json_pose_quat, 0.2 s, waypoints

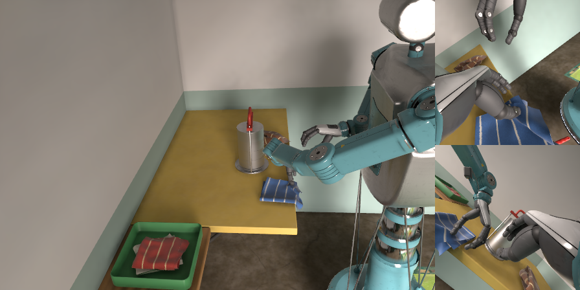R 312 -229 120, 66 8 -75, 74 10 66, 30, tips 15 25 124, 21 69 125, 4 70 125. L 379 -140 27, -24 2 -97, 8 100 0, 46, tips 15 -16 124, 21 -77 125, 4 -77 125. Base. Camera 438 1082 865, 16 -86 -48, -99 -14 -8
{"right": {"position": [0.312, -0.229, 0.120], "rotation": [0.237, 0.618, 0.702, 0.263], "gripper": 0.030, "thumb": [0.015, 0.025, 0.124], "index": [0.021, 0.069, 0.125], "middle": [0.004, 0.070, 0.125]}, "left": {"position": [0.379, -0.140, 0.027], "rotation": [0.119, -0.042, -0.992, -0.004], "gripper": 0.046, "thumb": [0.015, -0.016, 0.124], "index": [0.021, -0.077, 0.125], "middle": [0.004, -0.077, 0.125]}, "base": [0.000, 0.000, 0.000]}

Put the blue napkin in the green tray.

{"right": {"index": [0.021, 0.068, 0.125], "middle": [0.004, 0.069, 0.125]}, "left": {"position": [0.374, -0.147, 0.025], "rotation": [0.112, -0.041, -0.993, 0.003], "thumb": [0.015, -0.017, 0.124], "index": [0.022, -0.077, 0.126]}}
